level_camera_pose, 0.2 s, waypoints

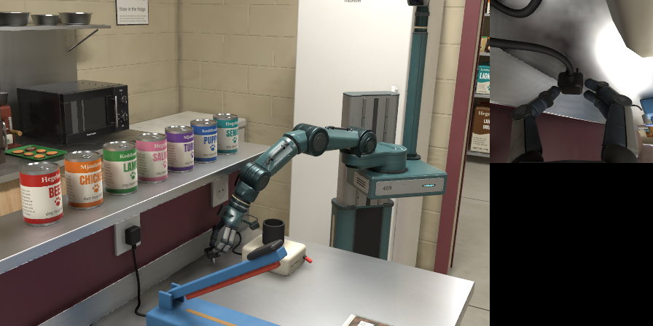R -73 645 1447, -47 87 -15, 37 4 -93, 33, tips 0 -23 121, 10 25 122, -10 24 122. Camera 1594, 0 27 96, 100 -2 0
R482661612453587485537504407033t500500500i500500500m500500500

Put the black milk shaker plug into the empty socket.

R481664612453587485537504407048t500490502i500506501m500505500
